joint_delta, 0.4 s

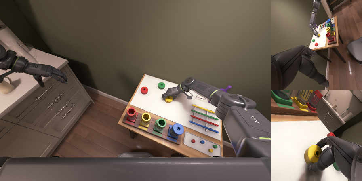R joints 54 35 -85 43 126 -57 -101, 532 -254 867, 0 0 -100, 8 100 0, 56, tips 12 7 104, 19 75 105, 5 75 105, -8 34 56, -18 33 50. L joints -48 98 40 95 130 -68 -74, 437 391 1168, 0 1 -100, -26 97 1, 81, tips 13 10 103, 18 -89 104, 3 -90 105, -11 -90 102, -24 -88 86. Torso joints 899. Base. Head 0 55. Camera 126 1 1558, 57 0 -82, 0 -100 0

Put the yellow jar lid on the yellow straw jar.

R499500500499500500500482t502530494i499486500m500486498r500500497l501500498 L500500500500500500500500 B500500500
